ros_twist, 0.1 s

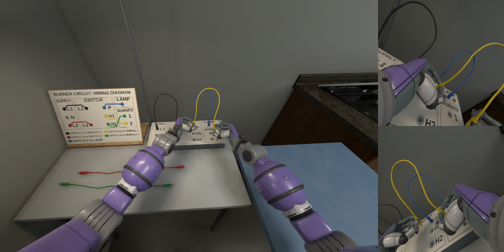R 562 -144 115, 47 83 -31, 87 -50 0, 1, tips 18 35 106, 19 57 107, 7 45 63, -10 43 56. L 607 -60 116, 36 -88 -32, -93 -38 1, 0, tips 17 -35 106, 19 -56 108, 7 -44 63, -10 -42 56. Base. Head -3 44. Camera 118 -5 570, 72 -4 -69, -5 -100 0

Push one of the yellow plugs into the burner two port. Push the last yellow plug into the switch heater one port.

right_twist: {linear: {x: 0.016, y: 0.023, z: -0.089}, angular: {x: 0.00, y: 0.00, z: 0.00}}
right_gripper: {position: 0.000}
right_thumb: {thumb_x: 0.000, thumb_y: 0.015, thumb_z: -0.010}
right_index: {index_x: 0.010, index_y: -0.016, index_z: -0.007}
right_middle: {middle_x: 0.000, middle_y: 0.000, middle_z: 0.000}
right_ring: {ring_x: 0.000, ring_y: 0.000, ring_z: 0.000}
left_twist: {linear: {x: 0.009, y: -0.028, z: -0.093}, angular: {x: 0.00, y: 0.00, z: 0.00}}
left_gripper: {position: 0.000}
left_thumb: {thumb_x: 0.000, thumb_y: 0.000, thumb_z: 0.000}
left_index: {index_x: 0.000, index_y: 0.000, index_z: 0.000}
left_middle: {middle_x: 0.000, middle_y: 0.000, middle_z: 0.000}
left_ring: {ring_x: 0.000, ring_y: 0.000, ring_z: 0.000}
cmd_vel: {linear: {x: 0.000, y: 0.000}, angular: {z: 0.00}}
head: {pan: 0.00, tilt: 0.00}
